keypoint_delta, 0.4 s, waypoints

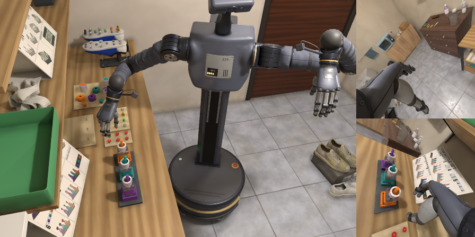R -297 1014 1023, -1 100 -3, -40 -3 -92, 52, tips 15 15 124, 23 82 125, 6 82 125, -10 40 66, -21 39 60. L 499 713 866, 0 100 0, 15 0 99, 96, tips 15 12 123, 21 -106 124, 4 -106 125, -13 -107 122, -28 -104 102. Base. Camera 1184, 1 68 74, 100 -1 0

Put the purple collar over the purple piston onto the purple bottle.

R441529629473498517510500496t499496500i500501500m500501500r500500500l500500501 L499500501501499499501499499 B500500500
